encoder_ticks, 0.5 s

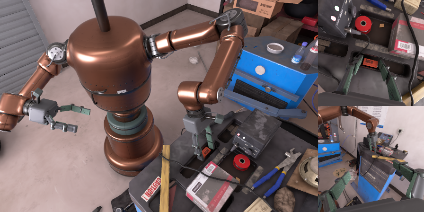R joints 39 47 -10 117 -72 63 -61, 489 -36 123, 10 96 -27, 91 3 42, 138. L joints -48 127 55 101 -87 71 79, 559 436 8, 26 26 -93, 71 -71 0, 60. Torso joints 278. Camera 985 275 718, -69 -3 -73, 0 100 -3
2493,2585,1933,3377,1223,2764,1354,138,1501,3496,2670,3201,1063,2860,2943,60,278

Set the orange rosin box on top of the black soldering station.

2493,2585,1932,3376,1223,2764,1353,138,1501,3505,2644,3205,1060,2832,2952,60,278
